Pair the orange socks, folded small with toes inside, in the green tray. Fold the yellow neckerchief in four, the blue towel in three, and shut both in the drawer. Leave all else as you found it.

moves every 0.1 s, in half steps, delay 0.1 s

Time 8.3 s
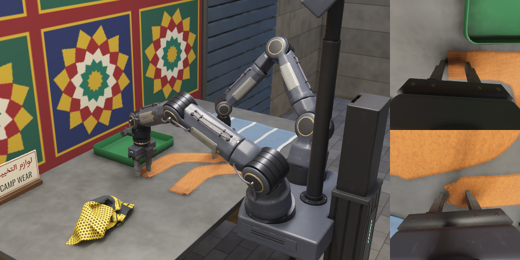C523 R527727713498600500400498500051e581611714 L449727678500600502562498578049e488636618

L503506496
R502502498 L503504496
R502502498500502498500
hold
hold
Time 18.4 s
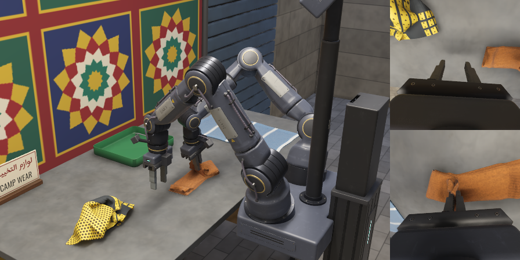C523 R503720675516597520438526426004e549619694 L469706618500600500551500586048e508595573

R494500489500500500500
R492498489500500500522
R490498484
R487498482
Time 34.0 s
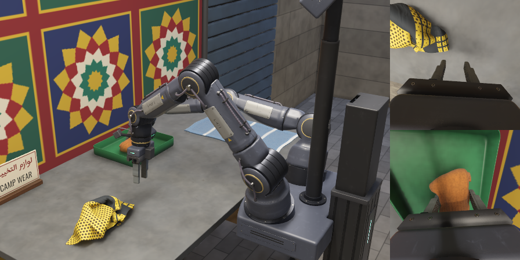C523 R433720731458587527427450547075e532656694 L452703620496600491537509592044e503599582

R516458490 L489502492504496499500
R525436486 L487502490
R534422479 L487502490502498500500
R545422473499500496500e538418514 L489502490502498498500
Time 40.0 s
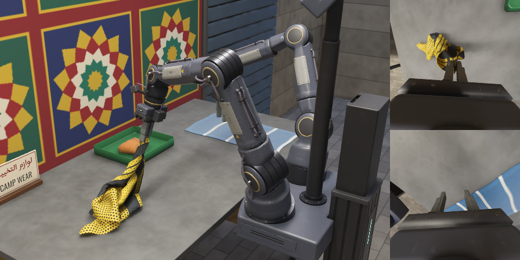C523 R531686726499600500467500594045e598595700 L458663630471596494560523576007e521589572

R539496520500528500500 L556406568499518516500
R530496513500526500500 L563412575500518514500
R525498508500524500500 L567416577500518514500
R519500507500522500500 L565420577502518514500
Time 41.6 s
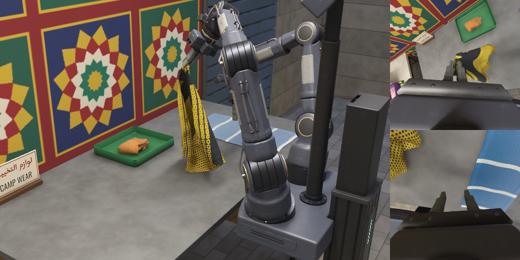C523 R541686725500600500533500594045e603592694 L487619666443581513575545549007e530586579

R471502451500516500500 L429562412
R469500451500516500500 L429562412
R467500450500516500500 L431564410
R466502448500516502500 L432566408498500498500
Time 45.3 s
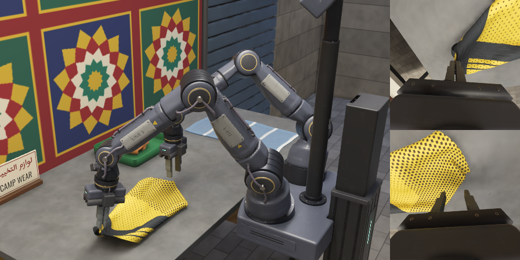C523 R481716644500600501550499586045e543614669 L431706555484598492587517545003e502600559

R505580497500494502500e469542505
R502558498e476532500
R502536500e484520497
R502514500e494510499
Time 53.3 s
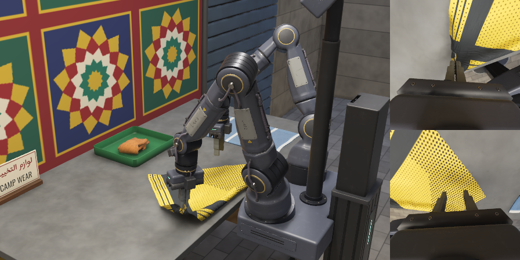C523 R514703675500600500527500596040e575597690 L491709590494600504589503545003e527588555

R399504474500464500500
R397504473500464500500
R397502473500464502500
R395502473500464502504
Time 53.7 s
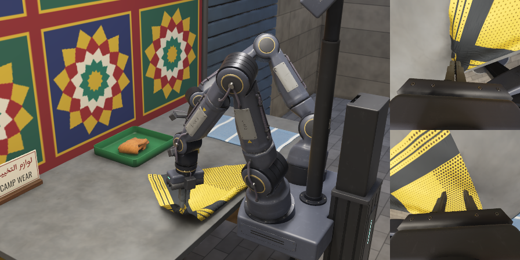C523 R495704670501600499504501600043e557607689 L491709590494600504589503545003e528588555

R399502474502466502500
R406504477502468502500
R439502486500480502500
hold
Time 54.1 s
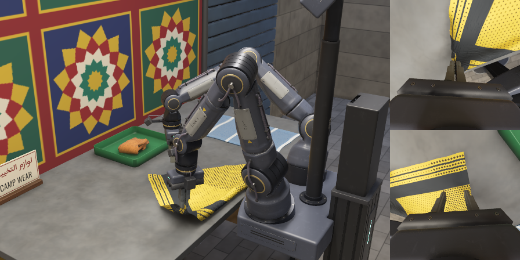C523 R474705665500600500480500598044e544618684 L491709590494600504589503545003e528588555

R500496502500500502500
hold
hold
R465508505500494500500
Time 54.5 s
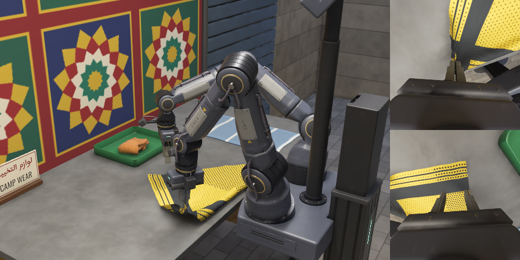C523 R473705665500600500479500598044e544618684 L491709590494600504589503545003e528588555

R430518507502488500497
R424530506502488500500
R440536507502490502500
R467552505
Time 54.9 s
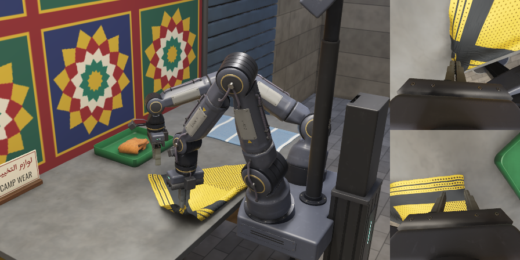C523 R460709666501600500472500596044e534632679 L491709590494600504589503545003e528588555

R488566502500498502500
R500566502
R502556500
R502540498
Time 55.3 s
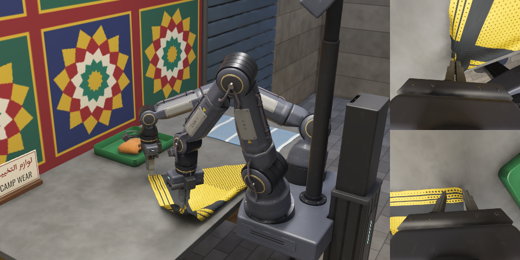C523 R457723667500600500470500596041e530640678 L491709590494600504589503545003e528588555

R502526500
R504512501
hold
hold
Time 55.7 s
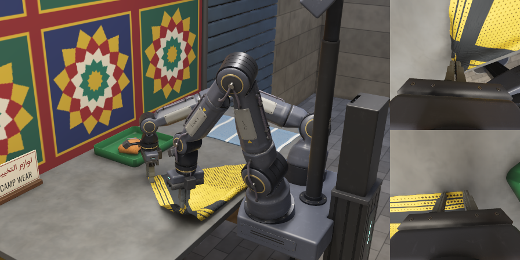C523 R457727666499600500471500596041e530641678 L491709590494600504589503545003e528588555

R504506501500500500494
R504506501500498500490
R504506501502498500490
R504506501502498500490
hold
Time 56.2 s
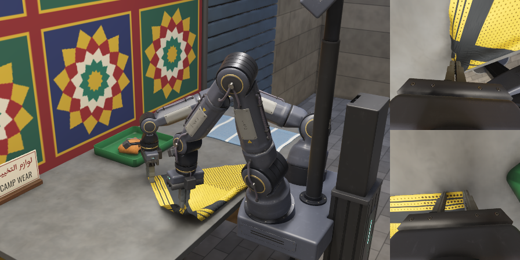C523 R457727666499600500470500595036e530641678 L491709590494600504589503545003e528588555

R503506505502498500490
R503506505502498500490
R504506503502498500490
hold
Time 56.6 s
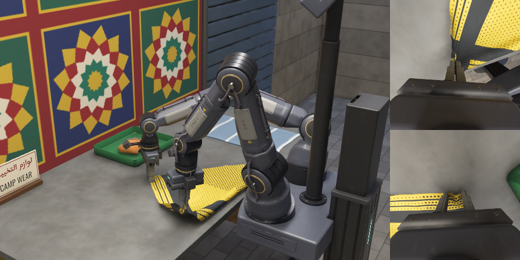C523 R457727666499600500468500595022e530641678 L491709590494600504589503545003e527588555

R504506503500500500490
R504506503500500500490
R504506503502500500490
R504504503
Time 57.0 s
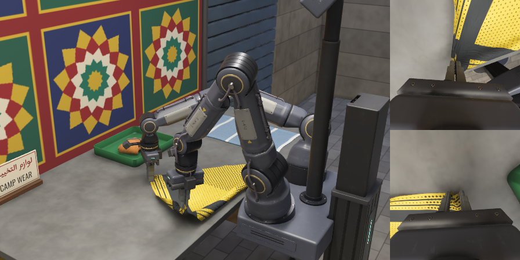C523 R457727666499600499468500595022e530641678 L491709590494600504589503545003e527588555

hold
R504504503500500500493
R504502503500500500493
hold
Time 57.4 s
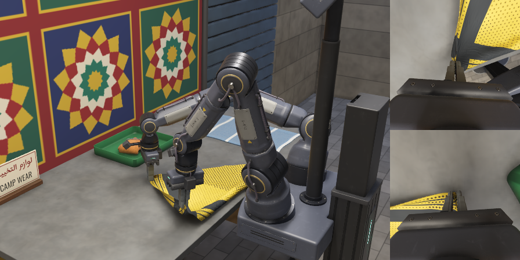C523 R457727666499600499468500595008e530641678 L491709590494600504589503545003e528588555

hold
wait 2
R532460515502510500500e523458524 L474470520498512500500
R560416530502522500500 L445440540496526497500
R573390538500528500495 L431424554496532497500
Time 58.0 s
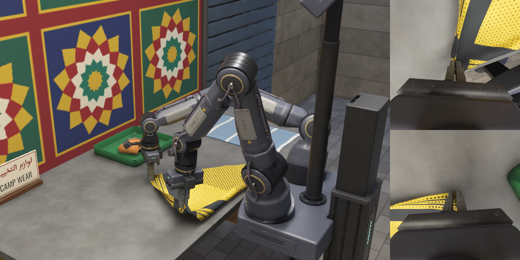C523 R460722668499600500473500596003e535632683 L487706593495600503591503540003e527588555

R576392534500530498500 L433426552498534498500
R576392534500530498500 L433428550498534498500
R574392534500528500500 L434428548498532500500
R573392536500528500500 L431426550498532500500
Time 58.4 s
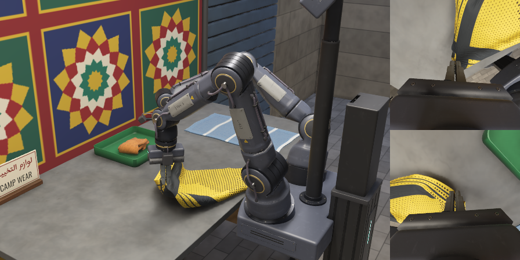C523 R477697676499600500496500600003e551613688 L470688605498600502599502514003e523589559

R571394536500528500500 L435428550498532500500
R566394541500528502500 L439426553498532502500
R557394548501526504500 L446422558499530506500
R546398556503524509500 L458420562502528511500
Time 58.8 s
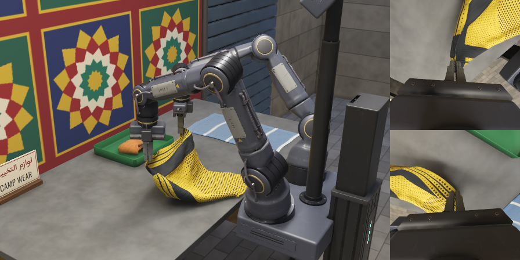C523 R490675685497600501515499599002e568600690 L457672616497600501600503491003e516591566

R534398564506524513500 L465416567504526515500
R523398574507524517500 L474410575505526519500
R511402583509522522500 L481410578507524521500
R504404590510522524500 L487408583510524526500
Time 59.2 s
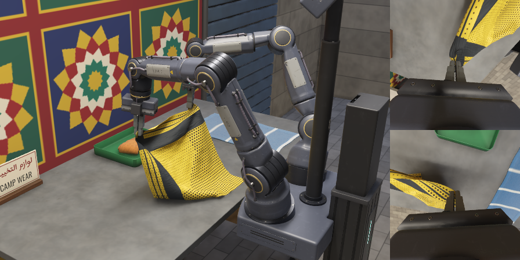C523 R495655700486599507532498595002e582594690 L451654631486599506595515473003e514592572

R500402591512522526500 L492404586510524528500
R498406589512520526500 L495404584510524526500
R498406591512520526500 L495404584510524526500
R497404593510520526500 L493406584512522526500
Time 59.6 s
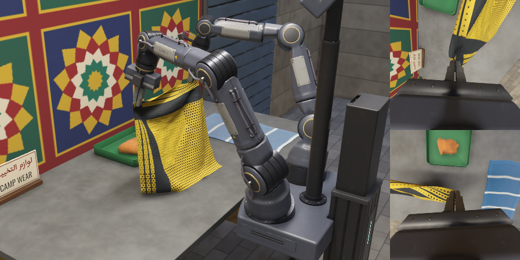C523 R494635720469593518546498589002e588592691 L449634649470594517584535459003e515592579

R498406587510520524500 L495408580512522526500
R501442555508512515500 L498442548507514517500
R501478518 L499478518
hold
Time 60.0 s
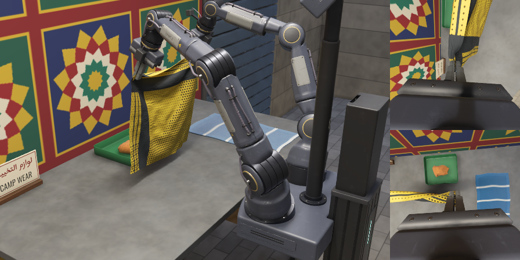C523 R494622732460588525554500584002e588593692 L448622661461588525574547452003e515593585

L501500496
hold
hold
R503498496
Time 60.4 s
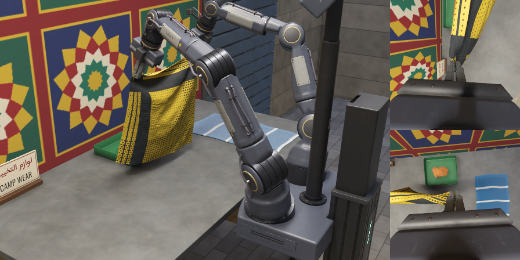C523 R494622732461588526554500584002e588593692 L448622661461588526574547453003e515592584

hold
R501498496
hold
hold
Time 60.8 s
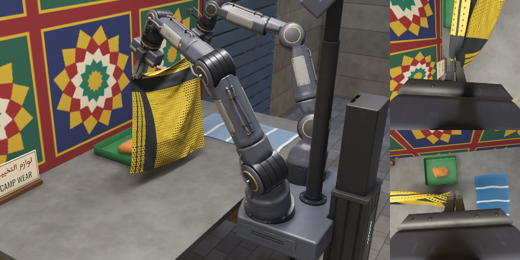C523 R493622731461588526554500584002e588593692 L448622661461588526574547453003e515592584

hold
R495500503502502502500 L495498503502500502500
R462502524508502513500 L462500524506500513500
R428506547515500523500 L426506547513500522500
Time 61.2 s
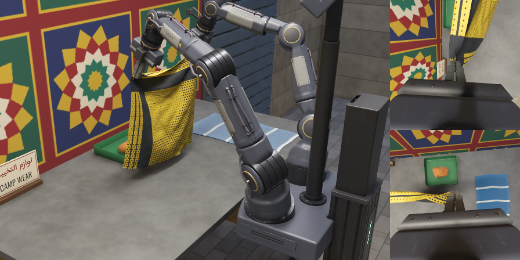C523 R492622732459587527554500584002e586593692 L447622662459587526574549453003e514593586

R421518552515500523500e462522524 L419518550515500523500
R439530541511500518500 L435530538511500518500
R473548518505500507500 L471548518505502509500
R502566498498500498500 L502566498498500498500
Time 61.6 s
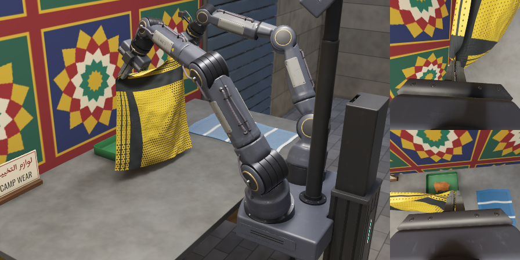C523 R477627742448578534554500584002e581597696 L431627671448579533566562457003e509596590

R525578482493500491500 L525576482493500491500
R541580474492500487500 L541580472492500487500
R556582464490502484500 L554582464490500484500e516486476
R565582458489502482500 L565582458489500482500
